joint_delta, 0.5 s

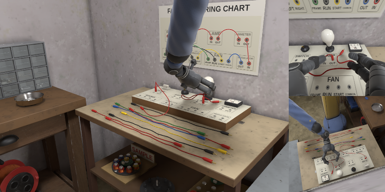R joints 83 50 -122 92 -6 -42 -148, 977 -420 133, 81 -11 -58, -18 -98 -6, 64, tips 0 -43 170, 15 43 172, -15 43 172. Torso joints 919. Base. Camera -93 -909 496, 75 58 -32, 60 -80 -4

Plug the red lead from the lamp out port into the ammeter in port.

R477563600481336632786513t500491506i500507506m500507506 T502 B500500500
